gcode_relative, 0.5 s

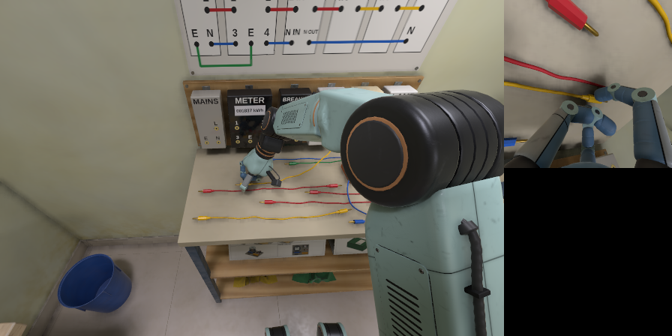R 515 197 5, 0 34 -94, 1 94 34, 28, tips 0 28 101, 17 9 133, -16 9 132. Base. Camera 75 205 535, 70 -4 -72, -6 -100 0

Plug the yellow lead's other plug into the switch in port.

G91 G1 X1.5 Y-0.1 Z-4.0 A0.0 B0.0 C0.0 S28.3
M100 (thumb) 0.0 0.1 0.9
